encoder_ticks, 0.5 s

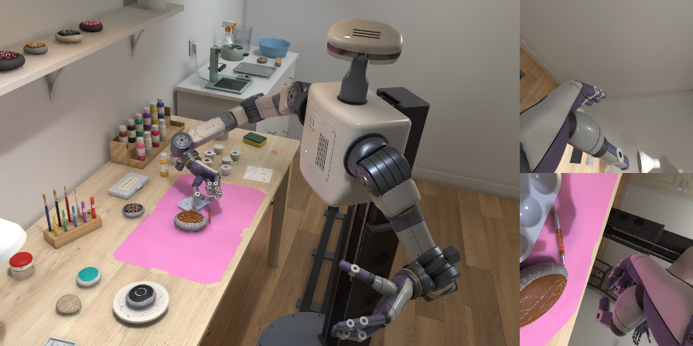R joints 12 63 -31 95 -61 91 -8, 365 -268 103, 23 85 -48, -97 14 -21, 7, tips 17 31 106, 18 63 108, 6 44 74, -10 40 66, -21 39 60. L joints -30 14 77 139 80 -56 94, 313 503 402, 91 -37 17, -41 -81 42, 96, tips 15 12 123, 21 -106 124, 4 -106 125, -13 -107 122, -28 -104 102. Torso joints 720. Base. Camera 717 1039 1030, -32 -80 -51, -94 33 8
2184,2764,1698,3133,1357,3082,1962,7,17,31,106,18,63,108,6,44,74,-10,40,66,-21,39,60,1711,2207,2925,3630,2957,1408,3115,96,15,12,123,21,-106,124,4,-106,125,-13,-107,122,-28,-104,102,720,0,0,2048

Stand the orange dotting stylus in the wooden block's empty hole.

2204,2758,1637,3062,1330,3122,2114,8,17,30,106,18,63,108,6,44,75,-10,40,65,-21,39,60,1711,2207,2925,3630,2956,1408,3115,96,15,12,123,21,-106,124,4,-106,125,-13,-107,122,-28,-104,102,720,0,0,2048
